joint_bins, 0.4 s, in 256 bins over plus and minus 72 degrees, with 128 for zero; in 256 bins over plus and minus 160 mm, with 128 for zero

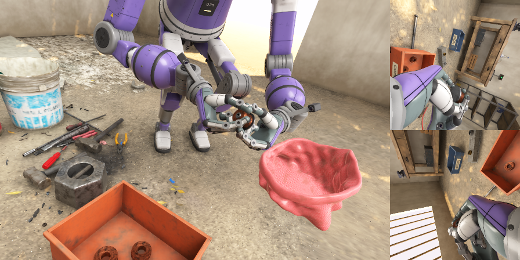R joints 36 24 -40 113 -68 -28 -143, 541 -32 464, 69 64 34, 66 -38 -64, 1, tips 18 35 122, 17 56 123, 6 46 62, -10 43 55. L joints 46 17 -23 90 116 -43 42, 528 -24 447, 4 -86 51, -67 35 65, 24, tips 17 -20 124, 14 -74 125, 7 -44 67, -10 -42 60. Torso joints 19. Camera 881 -257 652, -80 29 -52, 24 96 16

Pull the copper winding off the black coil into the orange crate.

128 128 128 128 128 128 128 0 128 128 128 128 128 128 128 128 128 128 128 128 128 128 129 127 129 127 127 79 127 130 128 129 125 128 128 129 132 128 129 129 128
